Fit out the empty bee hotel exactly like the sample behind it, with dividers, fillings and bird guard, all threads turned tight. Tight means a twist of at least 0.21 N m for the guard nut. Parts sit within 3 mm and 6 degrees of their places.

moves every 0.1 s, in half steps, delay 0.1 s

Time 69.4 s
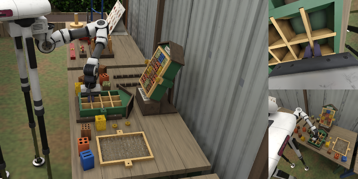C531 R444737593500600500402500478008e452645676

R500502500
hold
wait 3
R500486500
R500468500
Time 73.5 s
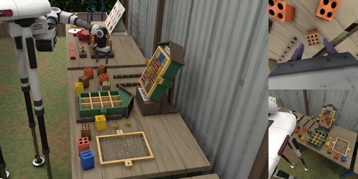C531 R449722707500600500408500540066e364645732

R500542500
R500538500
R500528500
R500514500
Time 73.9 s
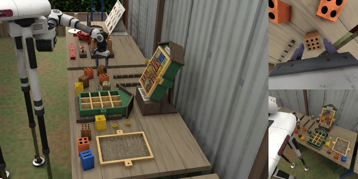C531 R449729707500600500409500541066e365648732

hold
hold
R500500500500500500475
hold
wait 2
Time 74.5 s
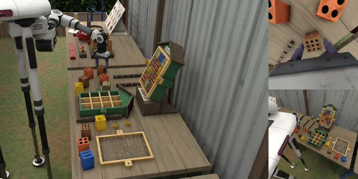C531 R449730707500600500409500541060e366649733

hold
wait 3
R500484500
R500466500e498486497
R500438500500496500500e489474496
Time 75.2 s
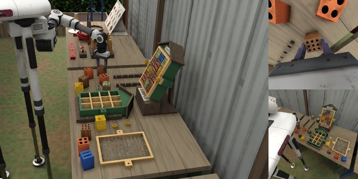C531 R449728707500600500409500541050e365647732

R500416497500490500500e490462493
R501396494500486500500
R503388488500484500500
R505390474500484500500
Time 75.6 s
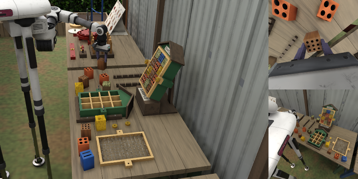C531 R449711707500600500406500534050e363638730

R507402452500484500500
R510440423498484501500e535488497
R516476397498482501500e557506503
R517498385498482501500
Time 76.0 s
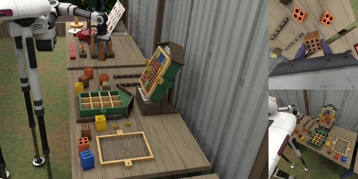C531 R450694697500600500403500524050e366632729

R518500383500484500500e581496495
R518502383500484500500e591512495
R518502383500484500500
R518500383500482500500
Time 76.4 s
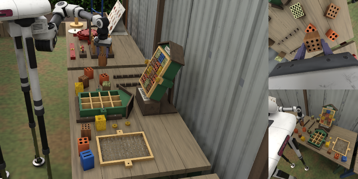C531 R454694673500600501401500512050e382633728

R516498384499482498500e602502470
R516498384499482498500e605512464
R516500384497484500500
R518500383498484501500e608498440
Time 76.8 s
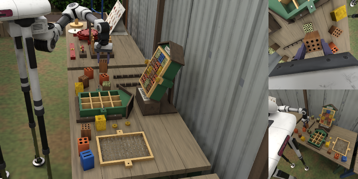C531 R458694647500600501400500498050e409632719

R518500383500482500500e610512436
R518502383500482500500
R515510389500484500500
R511536414500486500500
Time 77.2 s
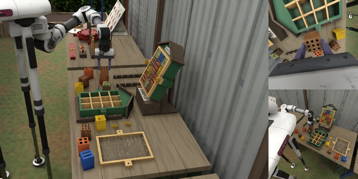C531 R461695626500600501401500488050e426632708

R508560444499486498500
R504560475
R501542492498496501500
R499522498500498500500
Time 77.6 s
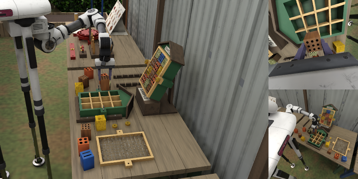C531 R463704612500600501402500479050e437634698

R500508500
hold
hold
hold
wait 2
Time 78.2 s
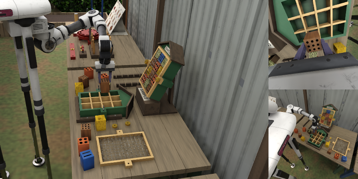C531 R463707612500600501402500478050e437635697

R500518497503500508500
R502532496508500514500
R502532496507500512500
R503518498
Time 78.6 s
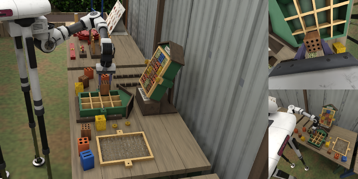C531 R463711612494600504403495478050e440637695

R503506498
R505504496
R502508499499500496500
R497514502496500491500
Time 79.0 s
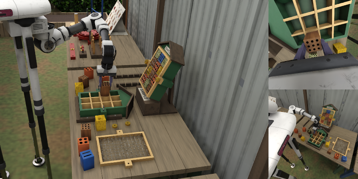C531 R464714611494600504403495478050e441639693

R492526503493500490500
R492538506493500490500
R495546504
R498546501
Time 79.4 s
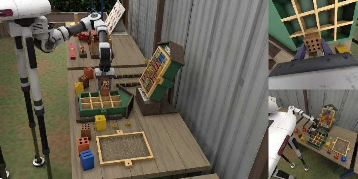C531 R463720612500600500402500478050e440641696

R500540500
R500530500
R500518500
R500508500
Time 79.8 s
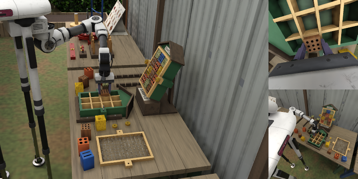C531 R463727612500600500402500478050e441645696

hold
hold
hold
R499500498500500500513
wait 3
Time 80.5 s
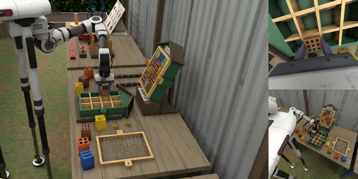C531 R463728612500600500402500478052e441645696

hold
hold
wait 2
R501488502
R500474503500502500500
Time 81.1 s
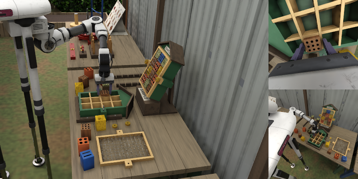C531 R462728612500600500402500478063e441646696

R501456514500504500500
R500446530500508500504
R502454560500512500500
R501470586500516500500
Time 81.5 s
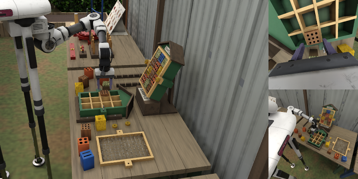C531 R462719616500600500402500482063e438641699

R500488602500518500500
R500498602500520500500
R499506590500518500500
R500512574500514500500
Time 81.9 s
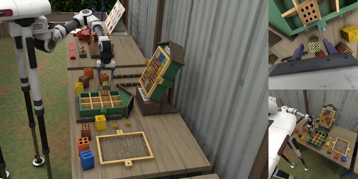C531 R463717638500600500400500497067e419640716

R501518552501510502500
R501518529501506502500
R501512512
R501506504
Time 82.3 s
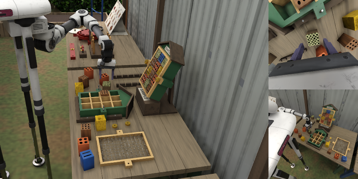C531 R463720646500600500400500502067e415642719

hold
hold
R500500500
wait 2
R500512500
R500526500
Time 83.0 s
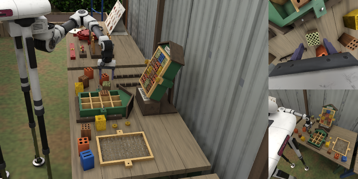C531 R463721646500600500400500501067e415642719

R500538500500502500500
R500540500
R500536500
R500526500
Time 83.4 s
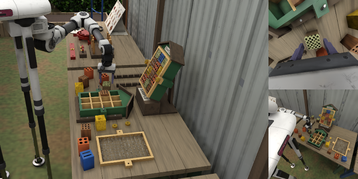C531 R463728646499600500400499502067e416645719

R500514500
hold
hold
R500500500500500500477
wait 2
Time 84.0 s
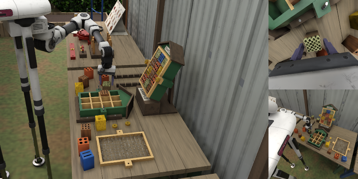C531 R463730646500600500400500502067e416647719

hold
hold
hold
hold
R500500500500500500493
R500500500500500500504
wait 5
R500486500
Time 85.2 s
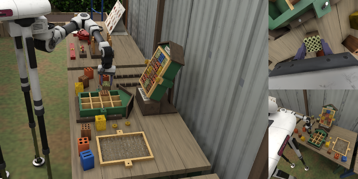C531 R463730646500600500400500502050e417647719

R500470500
R499446498499498498500e487478502
R495426496500496500500e484468502
R491406492500492500500
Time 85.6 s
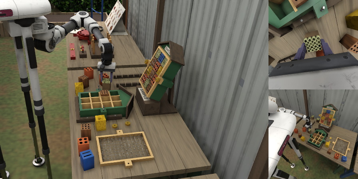C531 R463723646500600500400500501050e415645719

R485398483500492500500
R472404469500492500500
R457418455500492500500
R441448437500490500500e517480483
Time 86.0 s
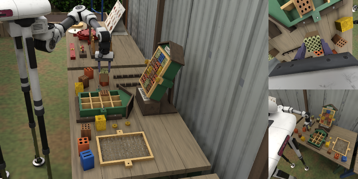C531 R457701640501600500400501495050e412632717

R431476424498490501500e539508479
R433494413498490501500e557504463
R441498407498492501500e567490446
R454500400500492500500e586506431
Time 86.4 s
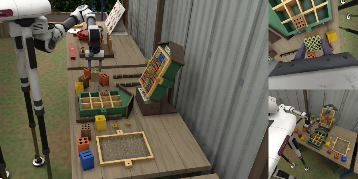C531 R445698625500600500401500489050e418632713

R463502396500492500500e592508419
R473506393498490501500
R482510394498490501500e581504398
R488524410500492500500e575532410
